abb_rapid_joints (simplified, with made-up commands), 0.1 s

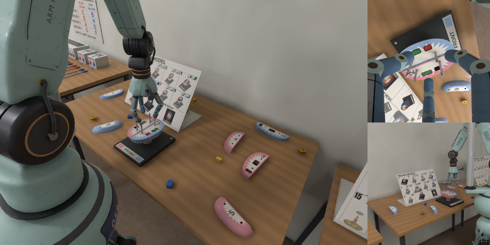R joints -60 18 129 -11 31 -99, 184 315 184, 2 -3 -100, -98 20 -2, 54, tips 0 -33 147, 31 18 149, -31 18 149. Torso joints 311. Base. Camera 219 -323 598, 14 80 -58, 99 -14 4
MoveAbsJ [-59.9,18.3,129.3,-11.4,31.2,-98.6], v10, fine, tool0;
g_MoveTo 54.2;
Set_thumb [0.0,-33.5,146.8];
Set_index [31.3,17.9,149.2];
Set_middle [-31.1,17.8,149.5];
Set_torso [311.1];
Set_base [0.0,0.0,0.0];

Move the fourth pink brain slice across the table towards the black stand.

MoveAbsJ [-59.9,18.4,129.2,-11.4,31.2,-98.7], v10, fine, tool0;
g_MoveTo 64.2;
Set_thumb [0.0,-33.2,146.5];
Set_index [41.8,23.9,150.2];
Set_middle [-41.6,23.8,150.5];
Set_base [0.1,0.0,0.0];
